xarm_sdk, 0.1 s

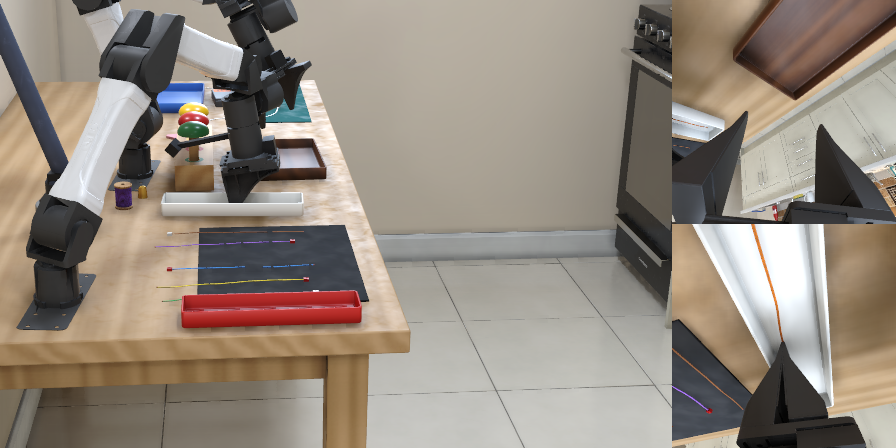R 273 89 17, 17 4 -99, -1 100 4, 0. L 334 302 128, 45 -3 -89, 66 69 31, 75. Camera 476 -1779 669, -1 94 -34, 100 2 2
right.set_servo_cartesian([273.3, 89.5, 16.7, 177.8, 9.6, -179.7])
right.set_gripper_position(0)
left.set_servo_cartesian([333.7, 302.3, 128.3, 160.9, 19.6, 129.7])
left.set_gripper_position(850)

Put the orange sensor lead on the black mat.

right.set_servo_cartesian([273.6, 89.7, 18.7, 178.2, 10.8, -179.7])
left.set_servo_cartesian([333.7, 302.3, 128.2, 160.9, 19.6, 129.7])
